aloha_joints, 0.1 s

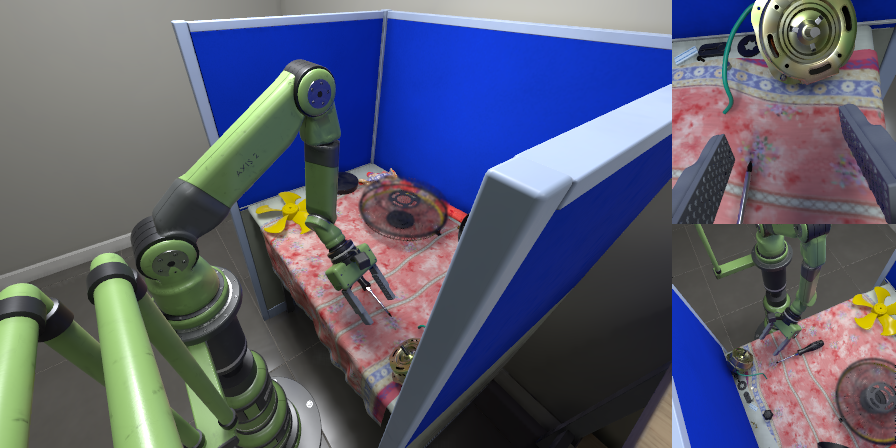R joints -1 50 133 -121 57 -11, 327 -165 91, 18 -72 -67, -97 -24 0, 74. Camera 47 -410 646, 42 63 -65, 83 -56 0
[-0.016, 0.878, 2.315, -2.110, 0.992, -0.196, 0.71]

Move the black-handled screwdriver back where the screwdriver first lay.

[-0.199, 0.941, 2.138, -1.733, 0.997, -0.347, 0.61]
